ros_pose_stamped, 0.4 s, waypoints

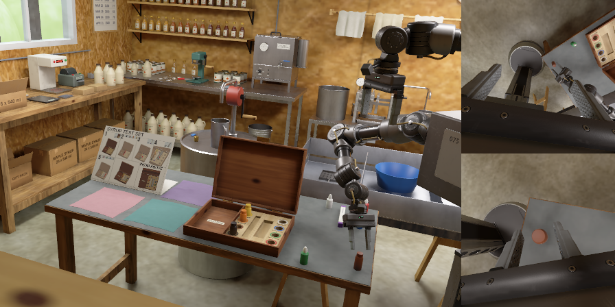R 273 -239 97, 18 54 -82, 95 -32 0, 48. L 452 -69 653, 0 0 -100, 0 -100 0, 110. Base. Camera 1311 874 924, -38 -87 -32, -92 38 6
right_pose: {position: {x: 0.2730, y: -0.2390, z: 0.0973}, orientation: {x: -0.774, y: -0.558, z: -0.245, w: 0.174}}
right_gripper: {position: 0.0483}
left_pose: {position: {x: 0.4519, y: -0.0694, z: 0.6535}, orientation: {x: -1.000, y: 0.001, z: 0.001, w: 0.002}}
left_gripper: {position: 0.1100}
base: {forward: 0.0000, left: 0.0000, turn_left: 0.000}

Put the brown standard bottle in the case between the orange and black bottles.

right_pose: {position: {x: 0.2696, y: -0.2369, z: 0.0451}, orientation: {x: -0.769, y: -0.565, z: -0.243, w: 0.177}}
left_pose: {position: {x: 0.4519, y: -0.0696, z: 0.6535}, orientation: {x: -1.000, y: 0.001, z: 0.001, w: 0.002}}
